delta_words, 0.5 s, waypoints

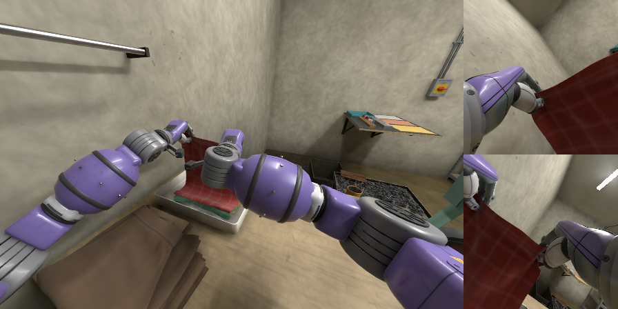R 3 218 489, 15 68 72, 14 -73 67, 0, tips 14 48 121, 25 50 125, 4 55 126, -12 47 122. L -163 210 566, 15 68 71, -14 73 -67, 0, tips 14 -50 120, 22 -55 125, 3 -54 126, -13 -48 122. Base. Head 7 26. Camera 445, 0 44 90, 100 0 0

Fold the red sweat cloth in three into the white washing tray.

R right 13 down 20 away 26 tipnear 2 cw 1t505519490i495485492m501488494 L right 11 down 21 away 26 tipnear 2 cw 1 tipleft 1t505483491i498517492m501511494r500500500 B500500500
